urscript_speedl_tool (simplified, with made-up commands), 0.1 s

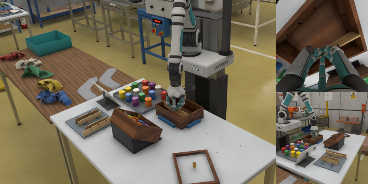R 126 972 1568, -1 100 0, -81 -1 -59, 11, tips 0 -8 144, 12 -2 147, 8 14 146, -8 14 146, -12 -2 147. Base. Camera 1044, -5 48 88, 99 10 0

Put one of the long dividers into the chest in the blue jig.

speedl(in_tool([0.003, -0.001, 0.046, 0.04, 0.00, 0.00]), a=5)
rq_move(255)
set_thumb([0.000, 0.000, 0.000])
set_index([0.000, 0.000, 0.000])
set_middle([0.000, 0.000, 0.000])
set_ring([0.000, 0.000, 0.000])
set_little([0.000, 0.000, 0.000])
set_base([0.000, 0.000, 0.00])
